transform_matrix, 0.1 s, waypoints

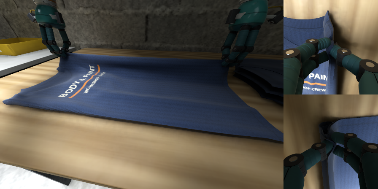R 531 -252 79, -18 2 -98, -98 7 18, 0, tips 0 -4 146, 12 9 147, -12 9 147. L 578 374 79, -18 2 -98, 98 -7 -18, 0, tips 0 6 145, 12 -8 147, -12 -7 146. Base. Head 5 38. Camera 190 7 186, 79 7 -62, 9 -100 0
right matrix: -0.068 -0.982 -0.175 0.531 -0.998 0.065 0.021 -0.252 -0.009 0.176 -0.984 0.079; gripper: 0.000; thumb: 0.000 -0.004 0.146; index: 0.012 0.009 0.147; middle: -0.012 0.009 0.147
left matrix: 0.074 0.981 -0.180 0.578 0.997 -0.072 0.018 0.374 0.005 -0.181 -0.984 0.079; gripper: 0.000; thumb: 0.000 0.006 0.145; index: 0.012 -0.008 0.147; middle: -0.012 -0.007 0.146
base: 0.000 0.000 0.000
head: 0.085 0.662

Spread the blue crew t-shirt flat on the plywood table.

right matrix: -0.068 -0.980 -0.187 0.549 -0.998 0.066 0.018 -0.254 -0.006 0.188 -0.982 0.059; thumb: 0.000 0.020 0.131; index: 0.012 -0.011 0.137; middle: -0.012 -0.011 0.138
left matrix: 0.074 0.979 -0.192 0.596 0.997 -0.072 0.016 0.373 0.002 -0.192 -0.981 0.060; thumb: 0.000 -0.017 0.132; index: 0.012 0.012 0.137; middle: -0.012 0.011 0.137
head: 0.082 0.662
